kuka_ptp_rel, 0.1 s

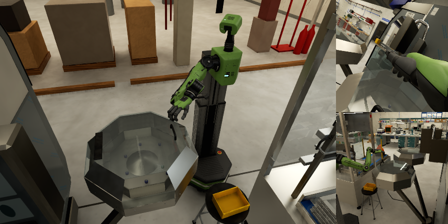R joints 40 46 109 -99 44, 560 -500 1357, 35 -33 -88, 48 -74 47, 0, tips 64 96 80, 23 80 105, 4 84 111, -13 79 106. Torso joints 885. Camera 1379 -743 2072, -78 18 -61, 22 97 0

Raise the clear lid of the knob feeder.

PTP_REL {A1 -3.56, A2 1.81, A3 0.53, A4 0.41, A5 4.68}
